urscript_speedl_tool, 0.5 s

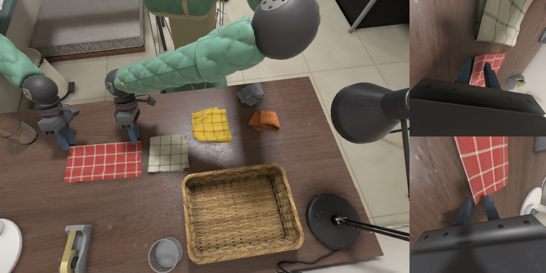R -513 706 279, 5 83 -56, 7 -56 -83, 30. L -266 706 300, 5 83 -56, 7 -56 -83, 30. Base. Camera 740, -1 92 40, 100 1 0

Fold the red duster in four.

speedl(in_tool([0.003, 0.027, -0.077, 0.52, 0.02, -0.08]), a=5) # right
rq_move(175) # right
speedl(in_tool([0.002, 0.027, -0.080, 0.51, 0.00, 0.00]), a=5) # left
rq_move(179) # left
set_base([0.000, 0.000, 0.000])
